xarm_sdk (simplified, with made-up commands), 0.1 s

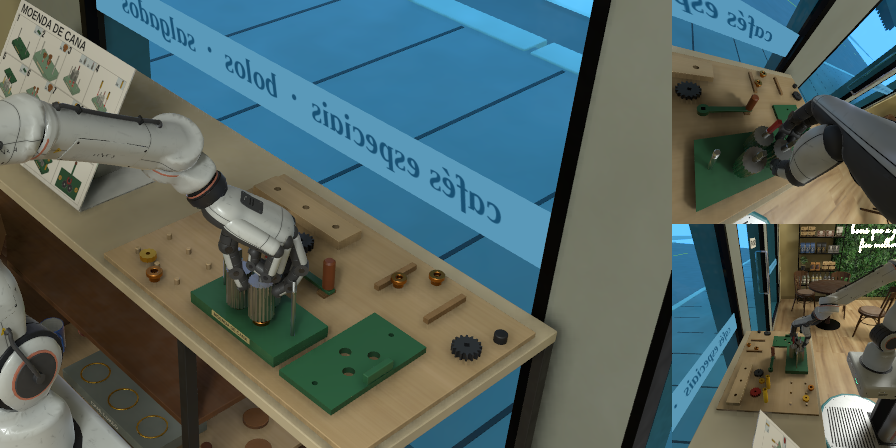R 491 -22 122, 1 0 -100, 74 -68 0, 34, tips 22 38 176, 34 93 178, 8 94 178, -14 61 79, -31 59 72. Base. Camera -379 -1063 1176, 58 58 -57, 73 -68 5
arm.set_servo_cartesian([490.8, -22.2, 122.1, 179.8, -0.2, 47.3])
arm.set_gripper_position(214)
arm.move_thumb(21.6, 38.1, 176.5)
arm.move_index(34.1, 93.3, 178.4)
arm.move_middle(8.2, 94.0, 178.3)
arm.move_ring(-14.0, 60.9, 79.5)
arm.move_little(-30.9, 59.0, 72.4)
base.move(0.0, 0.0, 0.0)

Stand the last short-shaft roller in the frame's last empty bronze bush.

arm.set_servo_cartesian([491.4, -21.8, 117.6, 179.7, -0.2, 47.3])
arm.set_gripper_position(121)
arm.move_thumb(23.5, 65.7, 168.0)
arm.move_index(31.6, 77.5, 174.0)
arm.move_middle(8.5, 80.2, 172.5)
arm.move_ring(-14.4, 60.7, 79.7)
arm.move_little(-30.3, 59.0, 72.5)
base.move(0.0, -0.1, 0.0)
